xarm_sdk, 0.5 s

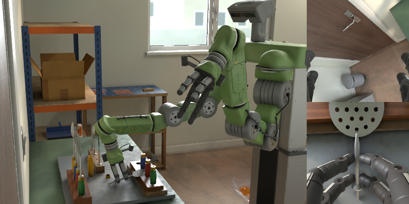R 594 -126 41, -26 0 -97, 1 100 0, 3, tips 18 -10 147, 18 9 147, -18 8 147, -18 -11 146. L 543 469 502, 66 33 -68, -29 -72 -63, 126, tips 18 74 147, 18 -74 147, -18 -74 147, -18 74 147. Base. Camera 935 1409 745, -29 -93 -22, -95 30 1
right.set_servo_cartesian([594.4, -126.4, 41.3, -179.9, -15.0, 179.2])
right.set_gripper_position(21)
right.move_thumb(18.4, -10.2, 146.9)
right.move_index(18.4, 8.9, 146.8)
right.move_middle(-18.4, 8.3, 146.6)
right.move_ring(-18.4, -11.0, 146.2)
left.set_servo_cartesian([543.0, 468.9, 501.9, -137.3, -22.5, -41.1])
left.set_gripper_position(850)
left.move_thumb(18.4, 74.0, 146.6)
left.move_index(18.4, -74.1, 146.5)
left.move_middle(-18.4, -74.1, 146.5)
left.move_ring(-18.4, 74.1, 146.5)
base.move(0.0, 0.0, 0.0)

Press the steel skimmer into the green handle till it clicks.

right.set_servo_cartesian([606.0, -125.9, 61.3, -179.7, -14.0, 177.6])
right.set_gripper_position(0)
right.move_thumb(18.4, -2.4, 144.0)
right.move_index(18.4, -2.7, 142.0)
right.move_middle(-18.4, -2.2, 142.3)
right.move_ring(-18.4, -1.0, 142.3)
left.set_servo_cartesian([542.9, 469.1, 501.8, -137.3, -22.4, -41.1])
